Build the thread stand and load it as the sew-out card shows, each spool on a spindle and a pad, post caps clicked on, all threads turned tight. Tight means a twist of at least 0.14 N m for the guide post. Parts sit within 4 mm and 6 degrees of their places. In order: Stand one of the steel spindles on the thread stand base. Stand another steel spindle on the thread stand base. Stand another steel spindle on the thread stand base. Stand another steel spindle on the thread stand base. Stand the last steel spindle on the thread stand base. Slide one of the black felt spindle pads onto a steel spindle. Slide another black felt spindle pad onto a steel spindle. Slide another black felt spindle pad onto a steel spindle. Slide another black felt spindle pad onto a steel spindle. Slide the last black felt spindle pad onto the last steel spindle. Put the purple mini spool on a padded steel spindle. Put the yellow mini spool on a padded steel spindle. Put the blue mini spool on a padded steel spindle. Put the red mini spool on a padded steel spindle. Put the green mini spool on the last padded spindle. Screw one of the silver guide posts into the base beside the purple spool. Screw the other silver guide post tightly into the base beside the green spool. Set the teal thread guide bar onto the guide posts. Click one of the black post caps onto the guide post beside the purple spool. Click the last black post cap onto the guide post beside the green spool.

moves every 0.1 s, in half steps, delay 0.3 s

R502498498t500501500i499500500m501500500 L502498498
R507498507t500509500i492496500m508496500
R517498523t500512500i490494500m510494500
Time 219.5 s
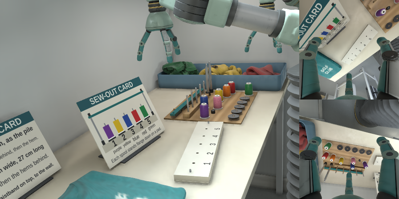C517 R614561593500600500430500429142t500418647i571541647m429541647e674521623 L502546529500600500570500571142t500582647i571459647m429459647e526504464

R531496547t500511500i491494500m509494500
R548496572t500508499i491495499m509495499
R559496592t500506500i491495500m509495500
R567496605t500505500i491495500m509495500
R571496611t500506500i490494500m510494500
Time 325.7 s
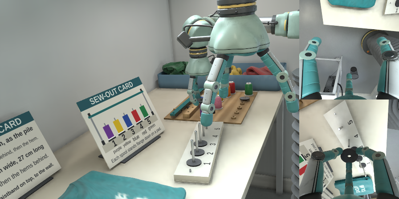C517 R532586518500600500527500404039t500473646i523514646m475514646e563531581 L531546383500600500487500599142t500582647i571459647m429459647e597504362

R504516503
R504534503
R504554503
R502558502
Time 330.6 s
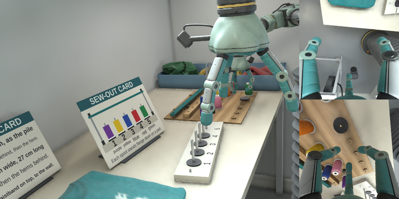C517 R587606603500600499511499401051t500467646i529517647m470517646e653533624 L531546384500600500487500599142t500582647i571459647m429459647e596504362

R510522514
hold
hold
R502498498
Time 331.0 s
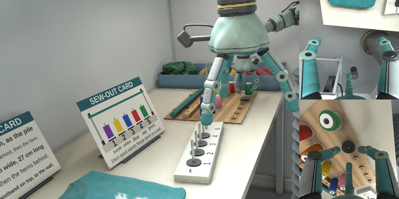C517 R595611615500600500509500400051t500467646i529517647m470517646e663532622 L531546384500600500487500599142t500582647i571459647m429459647e596504362

hold
hold
hold
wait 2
R501496496
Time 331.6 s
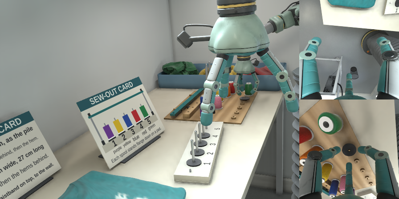C517 R595613616500600500509500400051t500467646i529517647m470517646e663532622 L531546384500600500487500599142t500582647i571459647m429459647e596504362

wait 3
R502506498
R502516500
R502528500
R502534500500500500500
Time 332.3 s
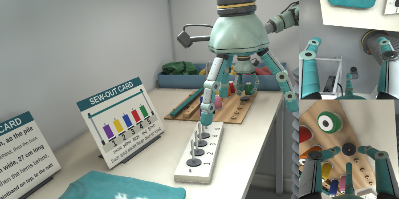C517 R595613616500600500509500400051t500467646i529517647m470517646e662532622 L531546384500600500487500599142t500582647i571459647m429459647e596504362

R502532498
R502526498
R502514498
hold
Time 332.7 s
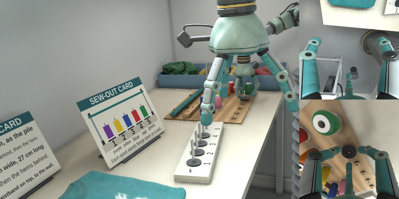C517 R595617616500600500509500400051t500467646i529517647m470517646e661533622 L531546384500600500487500599142t500582647i571459647m429459647e596504362

hold
hold
Rt500504500i496498500m503499500
Ri495497500m504498500
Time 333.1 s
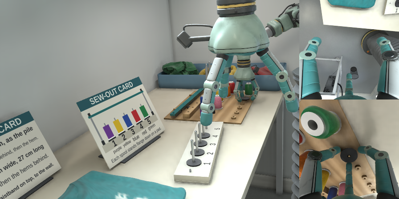C517 R595621616500600500509500400051t500467646i529517647m470517646e660534622 L531546384500600500487500599142t500582647i571459647m429459647e596504362

Rt500504500
R502498500t500504500i495497500m504498500
Rt500504500i495497500m503498500
Rt500499500i499499499m500500501
Rt500502499i495497498m504497499
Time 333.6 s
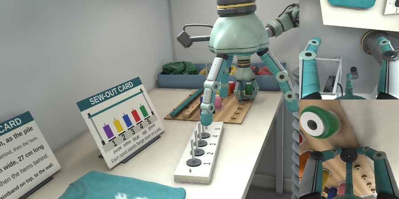C517 R595621616500600500509500400044t500470646i526515647m473516646e660534622 L531546384500600500487500599142t500582647i571459647m429459647e596504362

Rt500505498i493496497m507496497
R500498498
hold
Rt500505499
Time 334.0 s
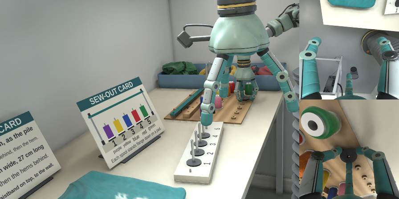C517 R595621616500600500509500400041t500471646i524514647m474515647e660534622 L531546384500600500487500599142t500582647i571459647m429459647e596504362

R502498498
R502494498
R499482494e500504500
R492466485
